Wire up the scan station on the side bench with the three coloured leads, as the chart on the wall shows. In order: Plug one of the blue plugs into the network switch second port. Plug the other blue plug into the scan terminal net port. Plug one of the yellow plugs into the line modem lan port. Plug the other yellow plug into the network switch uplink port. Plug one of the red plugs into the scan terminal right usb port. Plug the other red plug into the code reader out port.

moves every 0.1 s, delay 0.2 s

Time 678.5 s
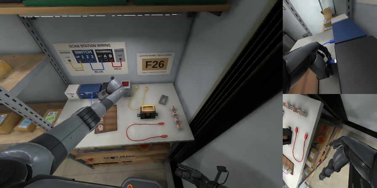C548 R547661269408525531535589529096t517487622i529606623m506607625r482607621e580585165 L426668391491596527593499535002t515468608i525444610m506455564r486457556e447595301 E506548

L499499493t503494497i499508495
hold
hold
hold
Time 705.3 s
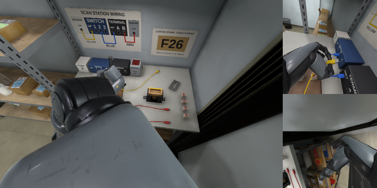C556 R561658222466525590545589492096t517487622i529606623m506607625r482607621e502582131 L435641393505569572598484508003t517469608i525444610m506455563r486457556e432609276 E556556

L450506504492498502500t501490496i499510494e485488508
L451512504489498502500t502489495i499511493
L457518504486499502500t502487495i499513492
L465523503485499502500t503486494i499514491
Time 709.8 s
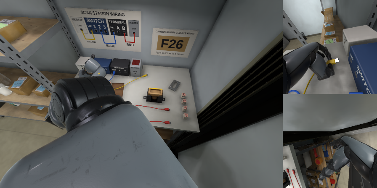C556 R561658222466525590545589492096t517487622i529606623m506607625r482607621e502582131 L398656398498592540598495517003t518469608i525445609m506455563r486457556e424601293 E556556

L475499499499501500500e493493500
L472499499499502500500e493493500
L470498499499502501500e493491501
L470498499499502501500e494492502
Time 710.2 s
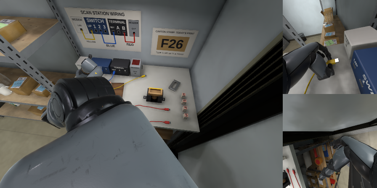C556 R561658222466525590545589492096t517487622i529606623m506607625r482607621e502582131 L390655398498592538599495515003t518469608i525445609m506455563r486457556e421597293 E556556

L473499501e495493505
L478500504499501500500
L491500508t501492497
L503501510t501493498
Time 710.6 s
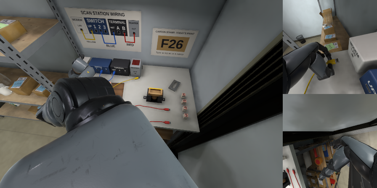C556 R561658222466525590545589492096t517487622i529606623m506607625r482607621e502582131 L379655398499593537599496513003t518469608i525445609m506455563r486457556e419595294 E556556

L506500508
L503500502500500501500
hold
hold
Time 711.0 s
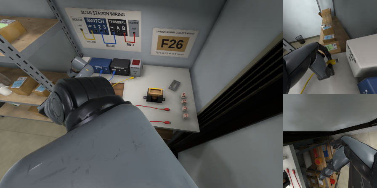C556 R561658222466525590545589492096t517487622i529606623m506607625r482607621e502582131 L378655401499593536599496513003t518469608i525445609m506455563r486457556e420594298 E556556

hold
hold
hold
hold
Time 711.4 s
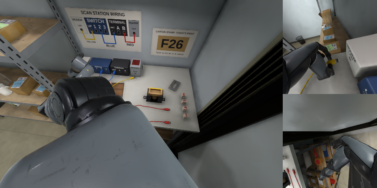C556 R561658222466525590545589492096t517487622i529606623m506607625r482607621e503582131 L378655401498593536599497513003t518469608i525445609m506455563r486457556e420595298 E556556

hold
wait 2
L495494498
L489487495
L484481491
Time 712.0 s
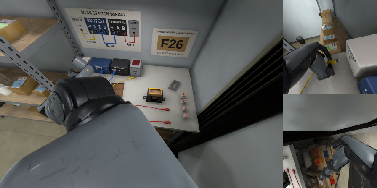C556 R561658222466525590545589492096t517487622i529606623m506607625r482607621e502582131 L378655401498593536599497513003t518469608i525445609m506455563r486457556e420595298 E556556

L482479490
L484481491
L488485493
L493492497
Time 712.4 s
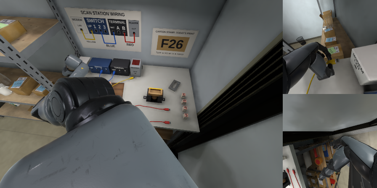C556 R561658222466525590545589492096t517487622i529606623m506607625r482607621e502582131 L372648398498593536599497513003t518469608i525445609m506455563r486457556e416592295 E556556

hold
hold
hold
hold
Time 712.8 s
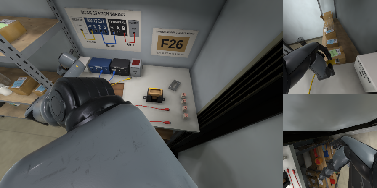C556 R561658222466525590545589492096t517487622i529606623m506607625r482607621e502582131 L368644396498593536599497512003t518469608i525445609m506455563r486457556e415590293 E556556

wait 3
L505505502
L511511505
L516517508501499500500e506506507
L518521509
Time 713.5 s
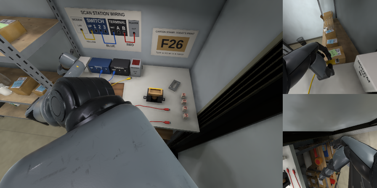C556 R561658222466525590545589492096t517487622i529606623m506607625r482607621e503582131 L369645396498593536599497512003t518469608i525445609m506455563r486457556e415590293 E556556

L516519508
L512514506500499500500
L507507503
hold
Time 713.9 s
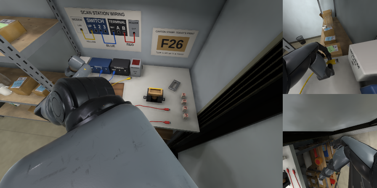C556 R561658222466525590545589492096t517487622i529606623m506607625r482607621e502582130 L377654400498593537599497514003t518469608i525445609m506455563r486457556e419594298 E556556

hold
L500500500
hold
hold
hold
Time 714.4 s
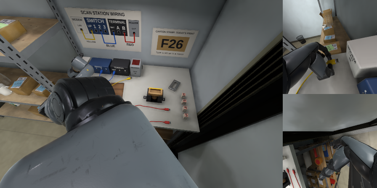C556 R561658222466525590545589492096t517487622i529606623m506607625r482607621e502582131 L378655401498593537599497514003t518469608i525445609m506455563r486457556e420595298 E556556

L501500504498500500500
L501499508495500501500
L501499512493501501500
L501499513492500501500
L502499513492500501500
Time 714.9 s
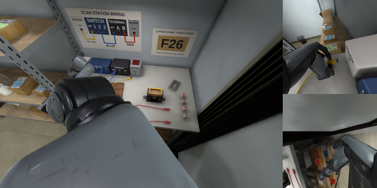C556 R561658222466525590545589492096t517487622i529606623m506607625r482607621e502582131 L378655403497594533599498514003t518469608i525445609m506455563r486457556e421593304 E556556

L502498512493500500500
L501498509
L501499507
L502500507
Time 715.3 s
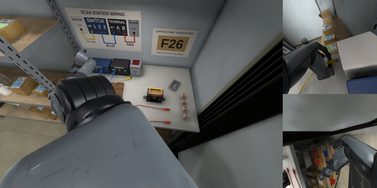C556 R561658222466525590545589492096t517487622i529606623m506607625r482607621e502582130 L378655408497597523599500514003t518469608i525445609m506455563r486457556e424592312 E556556

L502500507
hold
Lt502491496
Lt502490496i499509494
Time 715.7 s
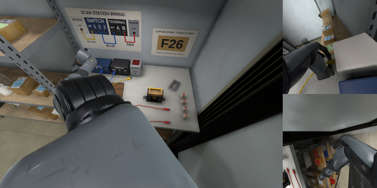C556 R561658222466525590545589492096t517487622i529606623m506607625r482607621e502582131 L379654411497597522599500515003t517469608i525445609m506455563r486457556e427591316 E556556

Lt502488495i499511493
Lt503487494i499512492
Lt503486494i499513492
Lt504485493i499514491
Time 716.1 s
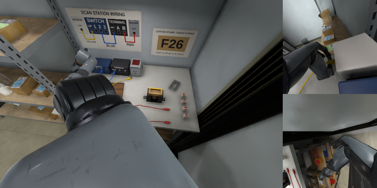C556 R561658222466525590545589492096t517487622i529606623m506607625r482607621e502582131 L379654411496597522599500514003t517469608i525445609m506455563r486457556e427591316 E556556

L501499502
hold
hold
hold
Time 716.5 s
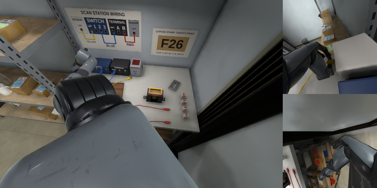C556 R561658222466525590545589492096t517487622i529606623m506607625r482607621e502582131 L379654411496597522599500514002t516469607i525445609m506455563r486457556e427591316 E556556

hold
hold
hold
hold
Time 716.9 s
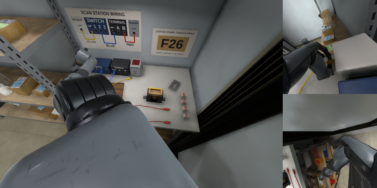C556 R561658222466525590545589492096t517487622i529606623m506607625r482607621e502582131 L379654411497597522599500514002t516469608i525445609m506455563r486457556e427591316 E556556

hold
L502500504t504483492i499515489
L502500505t505482491i499517488
L503499506t505481491
L503500507
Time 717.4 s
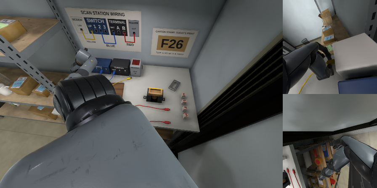C556 R561658222466525590545589492096t517487622i529606623m506607625r482607621e502582131 L379654411496597522599500515002t516469607i525445609m506455563r486457556e427591317 E556556

hold
L502499505500501500500
hold
hold
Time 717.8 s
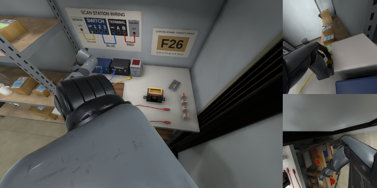C556 R561658222466525590545589492096t517487622i529606623m506607625r482607621e502582131 L379654412496597522599500514002t516468608i525445609m506455563r486457556e428591319 E556556

hold
L503500504
L502500503
L501500501
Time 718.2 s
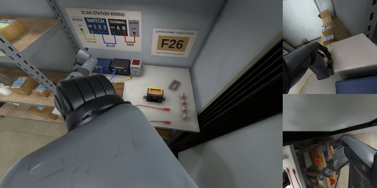C556 R561658222466525590545589492096t517487622i529606623m506607625r482607621e503582131 L379654412497598522599500514002t516468608i525445609m506455563r486457556e428591319 E556556

L499500499t503490496i499510494
Lt499500500i500501500
Lt500501500i500499500
Lt500502500i500498500
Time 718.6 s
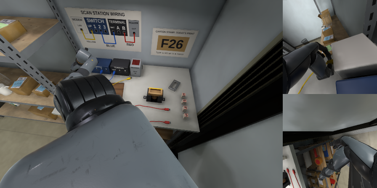C556 R561658222466525590545589492096t517487622i529606623m506607625r482607621e502582131 L379654412497597522599500514002t516468608i525445609m506455563r486457556e427591317 E556556

Lt500502500i500498500
Lt500503500i500498500
Lt500504500i500496500
L499500499t500501500m500500501r500500501
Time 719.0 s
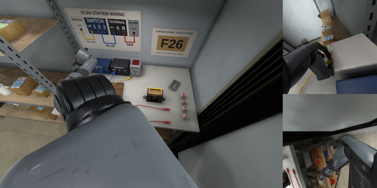C556 R561658222466525590545589492096t517487622i529606623m506607625r482607621e502582131 L379654412497597522599500514006t516471608i525442610m506455563r486457556e427591317 E556556

L500500499t501498500i501497499m500501505r500501505
Lm500502507
L500500500501500500500m500501507r500501505
L500500498504500500500m500500506r500501505
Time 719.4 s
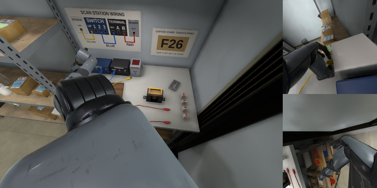C556 R561658222466525590545589492096t517487622i529606623m506607625r482607621e502582131 L379654411497597522599500514008t516472608i525438609m506456567r487458559e427591317 E556556

L500501496507500499500m500499504r500501504
L500502493511500498500
L500501493514500497500r500500501
L500501492514500497500r500500501
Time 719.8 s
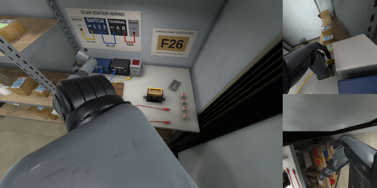C556 R561658222466525590545589492096t517487622i529606623m506607625r482607621e502582130 L379655411497596527599499514007t517471608i525437609m506457573r487459565e425592313 E556556

L500502492514500498500m500500501e493506473
L500502493514500498500
L500502494512500498500
L500501495509500498500
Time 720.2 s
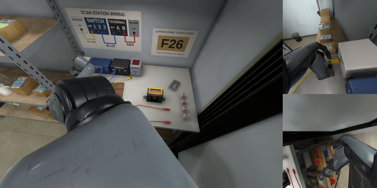C556 R561658222466525590545589492096t517487622i529606623m506607625r482607621e502582131 L379655408501588547599492513007t517471608i525437609m506456574r487459566e422596301 E556556

L500501497505500499500
hold
L501500500
hold
